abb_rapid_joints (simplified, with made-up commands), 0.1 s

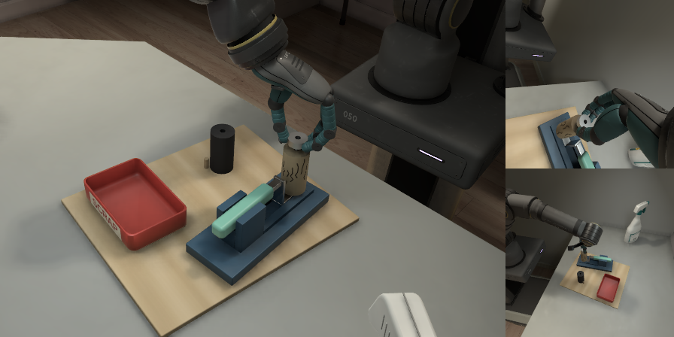R joints 6 32 0 74 32 93 -123, 478 42 875, 0 0 -100, -39 92 0, 16, tips 12 24 104, 20 54 105, 5 52 105. Torso joints 391. Camera 918 315 1259, -61 -46 -65, -64 76 6
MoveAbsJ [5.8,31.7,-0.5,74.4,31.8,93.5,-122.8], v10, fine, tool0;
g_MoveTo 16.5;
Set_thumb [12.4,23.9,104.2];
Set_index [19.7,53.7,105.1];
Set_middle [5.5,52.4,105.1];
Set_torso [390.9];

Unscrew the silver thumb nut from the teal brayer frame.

MoveAbsJ [5.7,31.7,-0.5,74.6,31.8,93.2,-122.8], v10, fine, tool0;
g_MoveTo 1.9;
Set_thumb [12.4,29.0,103.2];
Set_index [19.7,50.7,104.6];
Set_middle [5.5,50.5,104.8];
